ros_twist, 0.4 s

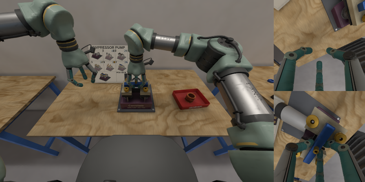R 499 5 183, 0 0 -100, -100 -2 0, 25, tips 0 -26 147, 15 11 145, -14 10 145. L 456 247 249, 0 0 -100, 0 -100 0, 44, tips 0 30 147, 26 -15 147, -26 -15 147. Base. Head 0 45. Camera 107 2 530, 70 0 -71, 0 -100 0

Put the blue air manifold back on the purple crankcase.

right_twist: {linear: {x: -0.003, y: -0.015, z: 0.110}, angular: {x: 0.00, y: 0.00, z: -0.04}}
right_gripper: {position: 0.044}
right_thumb: {thumb_x: 0.000, thumb_y: -0.023, thumb_z: 0.001}
right_index: {index_x: 0.029, index_y: 0.016, index_z: 0.003}
right_middle: {middle_x: -0.029, middle_y: 0.016, middle_z: 0.003}
left_twist: {linear: {x: 0.000, y: 0.000, z: 0.000}, angular: {x: 0.00, y: 0.00, z: 0.00}}
left_gripper: {position: 0.045}
left_thumb: {thumb_x: 0.000, thumb_y: 0.000, thumb_z: 0.000}
left_index: {index_x: 0.000, index_y: 0.000, index_z: 0.000}
left_middle: {middle_x: 0.000, middle_y: 0.000, middle_z: 0.000}
cmd_vel: {linear: {x: 0.000, y: 0.000}, angular: {z: 0.000}}
head: {pan: 0.00, tilt: 0.00}
